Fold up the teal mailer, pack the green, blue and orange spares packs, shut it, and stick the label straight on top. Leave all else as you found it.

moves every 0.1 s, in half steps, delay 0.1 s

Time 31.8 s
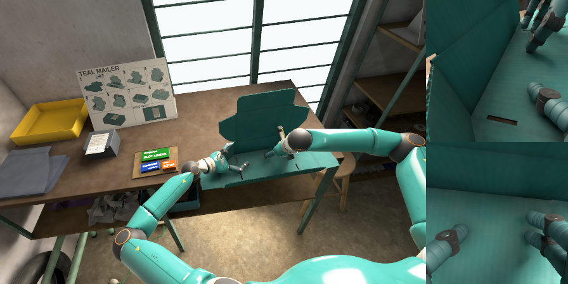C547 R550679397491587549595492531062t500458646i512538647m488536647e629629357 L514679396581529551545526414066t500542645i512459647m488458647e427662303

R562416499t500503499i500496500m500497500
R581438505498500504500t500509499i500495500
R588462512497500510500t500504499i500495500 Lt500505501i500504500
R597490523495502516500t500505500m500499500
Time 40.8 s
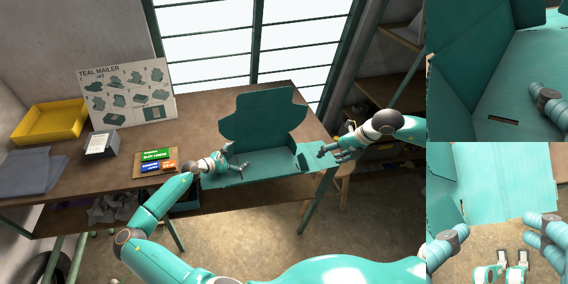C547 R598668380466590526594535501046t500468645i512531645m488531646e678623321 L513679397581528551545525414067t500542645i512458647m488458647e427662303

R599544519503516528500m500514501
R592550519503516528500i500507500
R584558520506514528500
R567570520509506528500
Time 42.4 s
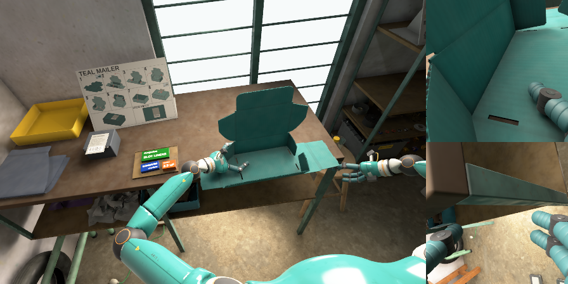C547 R616702385437569537573568498074t500454646i512545646m488544647e686625307 L513679397581528551545525414067t500543645i512458646m488458647e427662303

R485446496499508498500
R486420491494518495500
R480414487490524493500
R473422487487526490500
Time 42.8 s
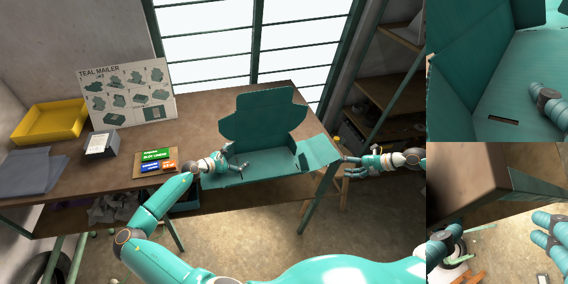C547 R612686383444572541575565487074t500454646i512545646m488544647e686619302 L513679396581528551545525414067t500542646i512458647m488458647e427662303

R464428485486528491500
R455428483482532493500
R443432480478534497500
R434442479477536500500e478512564
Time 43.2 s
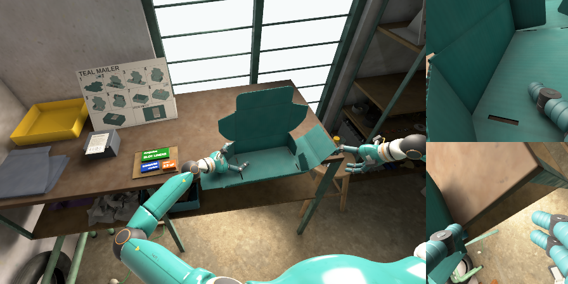C547 R605672380457579543573559466074t500454646i512545646m488544647e685618303 L513679396581528551545525414067t500542646i512458647m488458647e427662303

R429452478477536502500e466508578
R423460477475536506500t500499499e456506585
R422472479477536510500e449502583 Li500506499
R426484481481534512500
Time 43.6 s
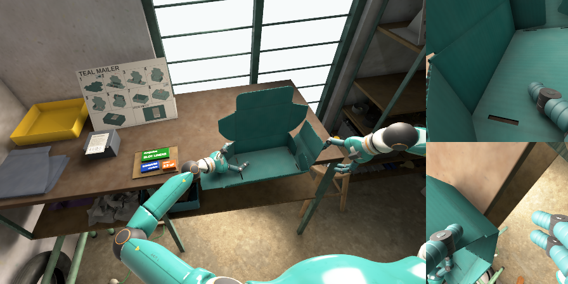C547 R587661374466585539556552435073t500454645i512545646m488544647e676620323 L513679397581528551545525414067t500543646i512458647m488458647e427662303

R428492484492528509500t500499500
R432498489508520501500 Lt500505500
R441506491517504500500
R454514495516484505500
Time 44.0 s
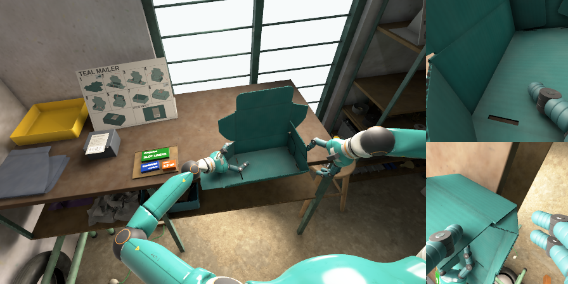C547 R574660371470584545544555429073t500454645i512545646m488544647e667620334 L513679397581528551545525414067t500543645i512458646m488458647e427662303

R463520507507468502500 Lt500505500
R470520530494462495500t500499501
R476520548485466486500
R478520551480474480500e451502539
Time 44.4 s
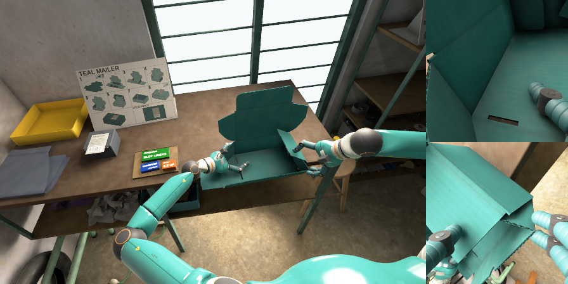C547 R566664376462585536562553442075t500453646i512545646m488545647e662624340 L514679397581528551545525414067t500543645i512458646m488458647e427662303

R481522542477484472500
R484524529472496466500 Li500507500
R490526520471506464500
R495524516472514466500
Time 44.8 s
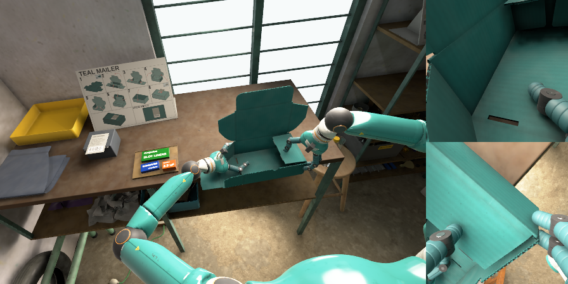C547 R563667381477596518574529439076t500454646i512545646m488547647e650623348 L514679397581528551545525414067t500543645i512458646m488458647e427662303

R498524514476520471500i500499500m500499500 Lt500506501
R502524513480524477500t500504500i500496500m500496500
R504524509484520482500t500511499i500490500m500490500
R505520506486510485500t500521497i500483499m500483499
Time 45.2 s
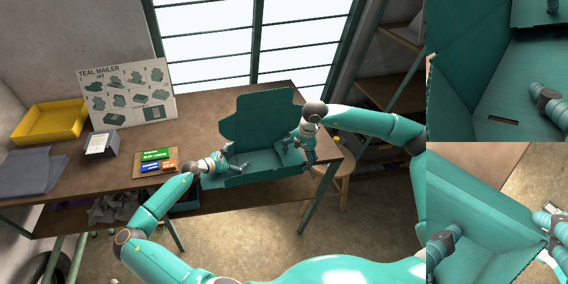C547 R563672382499600501567501426073t500456646i512544646m488546646e633623355 L513679397581528551545525415067t500543645i512459647m488458647e427662303

R507520500494492489500t500528494i500477497m500477497 Li500505500
R517518492511470494500t500519496i500483498m500484498 Lt500505501
R523516498522454493500t500515497i500482498m500482498
R522514513526448488500t500506500i500489499m500488499
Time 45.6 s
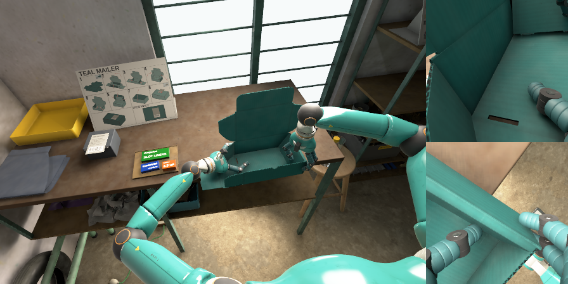C547 R566674381504600504577499437037t500476642i512529645m488532645e633623355 L513679397581528551545525415067t500542646i512459647m488458647e427662303

R516510528529446486500t500501500i500499500m500497500 Li500505499
R510510540530446487500t500497500i500508501m500506501e515492494 Lt500507500
R503510548532448489500t500499500i500506501m500506501
R497510552534448492500t500499500i500505500m500505500 Li500504500
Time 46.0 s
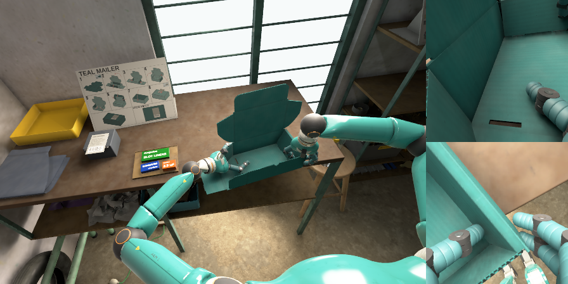C547 R568676388507595530597500477035t500477642i512528645m488531645e637622353 L514679397581528552546526415064t500540646i512459646m488458647e427662303

R492512553532450496500t500496503i500499501m500498501 Lt500509500
R489514553527456500500t500500502i500496501m500495501 Li500503500
R489516548521464502500 Lt500510500
R488518544517474502500i500497500
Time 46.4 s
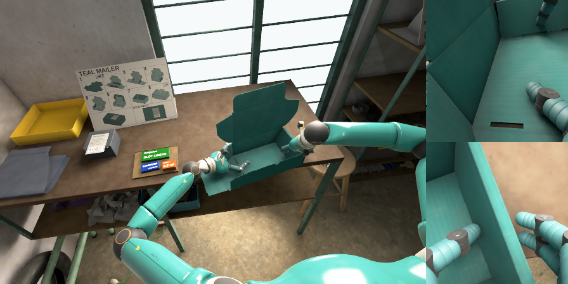C547 R565678398497588547600500508037t500474644i512527646m488529646e640624353 L514679397581528552546526415064t500540646i512459646m488458647e427662303

R491516539511484502500t500504500i500497500m500497500 Li500503500
R496510525t500504500i500497500m500497500 Lt500511499i500502500
R501506514m500497500
Rt500505499i500497499m500496499
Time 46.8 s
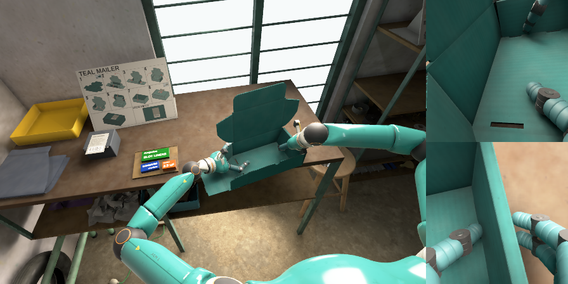C547 R563680404491585552598500518031t500476645i512523646m488526646e641627353 L514679397581528552546526415065t500541645i512459646m488458647e427662303

Rt500506499i500496499m500496499 Lt500512500
Rt500507498i500496499m500496499 L498526497i500501501
Rt500508498i500496499m500496499
Rt500509498i500496500m500496500 Lt500512500
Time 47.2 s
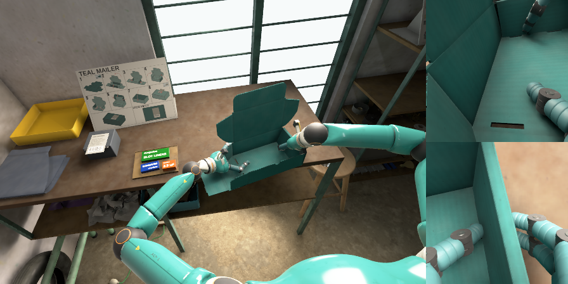C547 R563680405490585552598500518025t500478644i512519645m488522645e641627353 L514679397580528553547526415065t500541645i512459647m488458647e427662303

Rt500510497i500496499m500496499 Li500501500
R506502505t500510497i500496499m500495499 Lt500513500
R509502506t500511497i500496499
R509500506503502500500t500512497i500495499m500494499 Li500500499
R509498506506502501500t500513496
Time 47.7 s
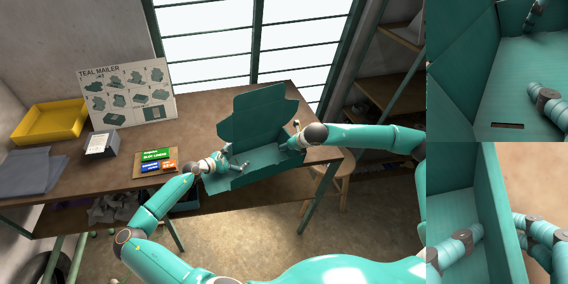C547 R563680405490585552598500518024t500478645i512517645m488520645e641627353 L514679397580528553547526415065t500541645i512459647m488458647e427662303

R509496508508502501500t500514495i500495498m500494498 Lt500513500
R509492508508502501500t500515494i500495498m500494498
R508490507508502501500t500516494i500494498m500494498
R506486508511502502500t500519493i500493498m500492498 Lt500514500i500500501
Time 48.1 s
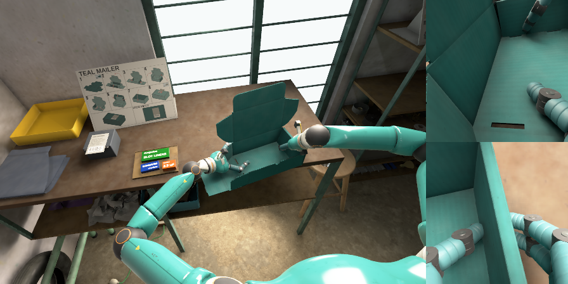C547 R564679405489582556598500519021t500479645i512515645m488518645e643628352 L514679397580528553547526415066t500541645i512459646m488458647e427662303

R505486506511502502500i500493498m500492498
R505486506510502503500t500518493i500492497m500491497
R505486506510502503500t500518493i500491497m500490497
R505484506510502503500t500518493i500490497m500489497
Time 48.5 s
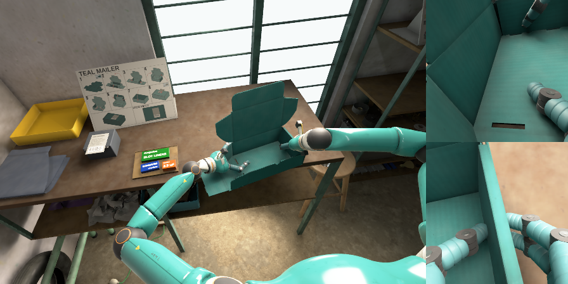C547 R564678405488578561598500519014t500483644i512513644m488516645e644628352 L514679397580528553546526415066t500542645i512458647m488458647e427662303

R504484505510502503500t500518492i500490497m500489497 Li500500499
Rt500518491i500490496m500489496
R501492504t500518492i500489496m500488496
Rt500519491i500489496m500487495
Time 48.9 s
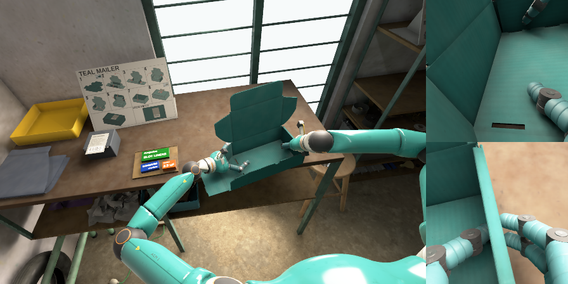C547 R564677406488575565598500518006t500488643i512509644m488513644e645628351 L514679397581527553547526415066t500542645i512458647m488458647e427662303

Ri500488495m500486495
Rt500519490i500486494m500485494
Rt500520489i500485493m500484493
Rt500521489m500483493
R501500504504502502500t500517492i500489495m500488495
R501512504507502502500t500513494i500492497m500490497 Lt500514499
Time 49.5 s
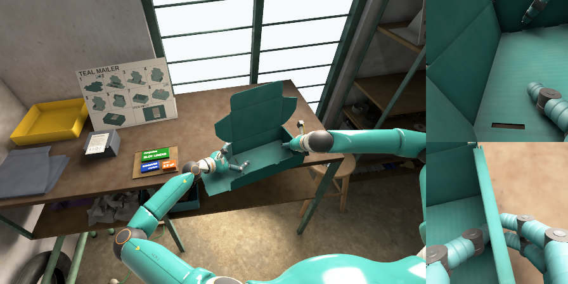C547 R564677406488575565598500518004t500490643i512509644m488512645e645628351 L514679397581527553547526415066t500541645i512458646m488458647e427662303

R501518504511500502500t500511495i500493497m500492497e504506499
R500516503515500504500t500509497i500494498m500493498
R500520503512502503500t500508497i500495498m500494498 Lt500515500
R500526503510500503500t500507498m500495499 Li500501501
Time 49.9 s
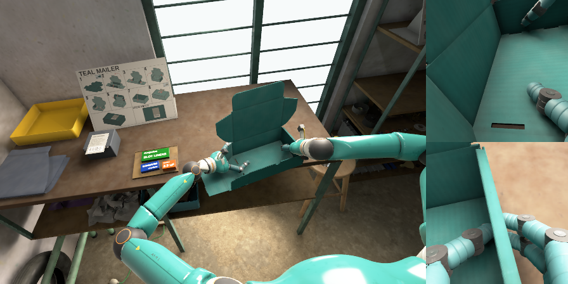C547 R564679406487567573598500518005t500490644i512510645m488513645e646630351 L514679397580528553547526416066t500541645i512458646m488458647e427662303

R500530503506500501500t500506498i500496498
R501528502503502500500t500505498
R501528502i500497499m500496499
Li500501500
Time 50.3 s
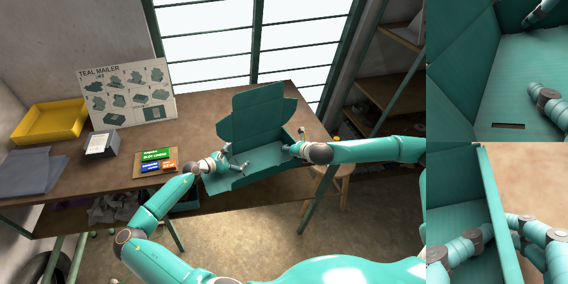C547 R564680406486565575598500518005t500489644i512510645m488513645e646631351 L514679397580528553547526416066t500542645i512458647m488458647e427662303

Rm500497499
hold
hold
R501528502506502501500 Li500501499
R501532502
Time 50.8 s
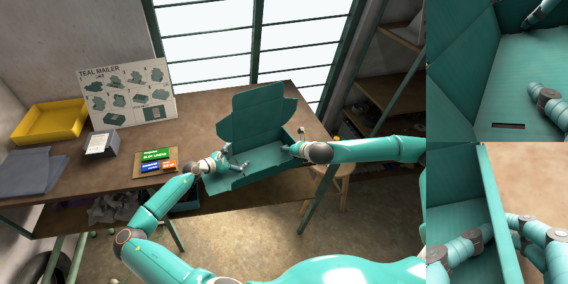C547 R564680407486565574598500518006t500489644i512511645m488513645e646631351 L514679397580528553547526416066t500542645i512458647m488458647e427662303

hold
hold
hold
R501534502
R501536502508502501500
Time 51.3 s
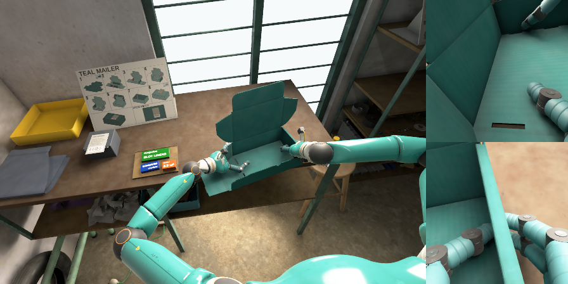C547 R564680407486566574598500519005t500489643i512511645m488513645e646631351 L514679397580528553547526416066t500542645i512458646m488458647e427662303

Li500501500
hold
hold
R502514503503496500500t500502500i500499500m500498500 L498534497
R502494509499490498500t500501500i500499500m500499500 L498540497
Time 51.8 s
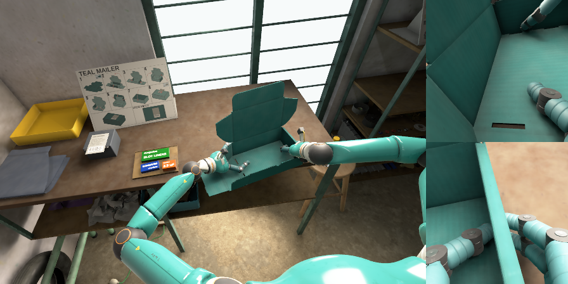C547 R564681407486565574598500519005t500489643i512510645m488513644e646632351 L514679397580528553547526416066t500542645i512458646m488458647e427662303

R501482512496484498500t500498500i500501500m500501500 Lt500515499
R502472516493478500500t500497500i500502500m500502500
R500474517487480500500i500502499 L498540494
R494482519483484498500m500501500
